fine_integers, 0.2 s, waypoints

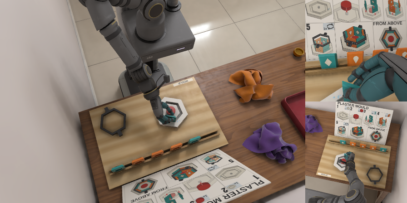R 484 -53 77, 34 60 -72, 88 -48 0, 12, tips 13 26 105, 18 50 106, 3 51 106. Base. Camera 729 -212 870, -39 12 -91, 32 95 -1
48394,-5330,7654,-22470,-13275,-9035,1235,1253,2568,10505,1826,5036,10571,311,5089,10585,0,0,0

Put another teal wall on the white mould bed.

48493,-5312,10337,-22394,-13365,-9010,2278,1262,2233,10505,1844,5694,10575,312,5746,10588,20,-3,0
